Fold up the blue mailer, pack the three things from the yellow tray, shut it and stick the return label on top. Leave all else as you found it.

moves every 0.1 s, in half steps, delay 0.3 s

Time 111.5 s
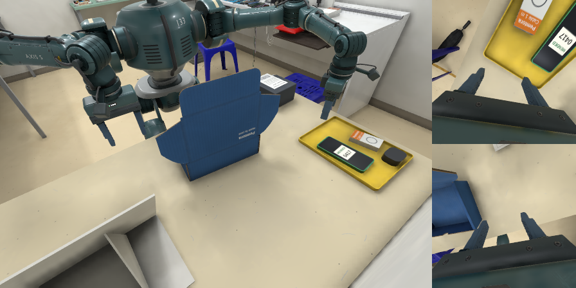C543 R436592362501600500411501455071e364536383 L588614407500600500442499418081e570555481

B508532458
B508533456
B508532457
B508530460
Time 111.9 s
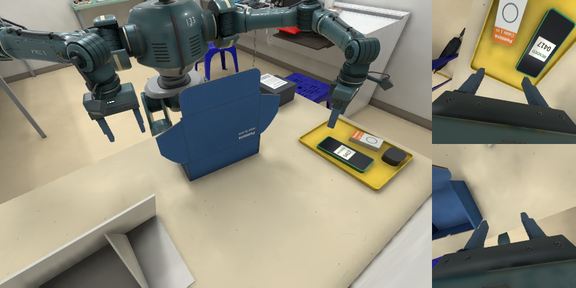C543 R435592365501600500406501465071e365536393 L591614394500600500434499425081e580555470

B507527464
B505522470
B503516478
B502509487
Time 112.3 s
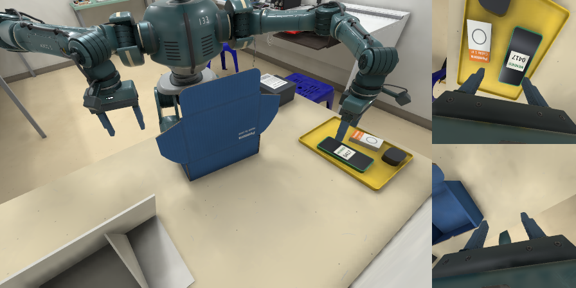C543 R434592370501600500403501477071e367536406 L592614378499600500425500434081e591555455

hold
hold
hold
hold
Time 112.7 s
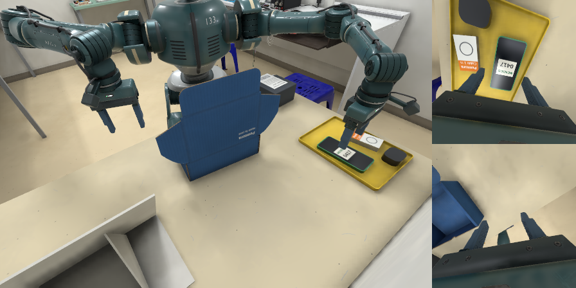C543 R433592372501600500402501483071e369536414 L591614371499600500421499439081e596555446

hold
L500522500
L498542500500498500500
L500552500
L500548498
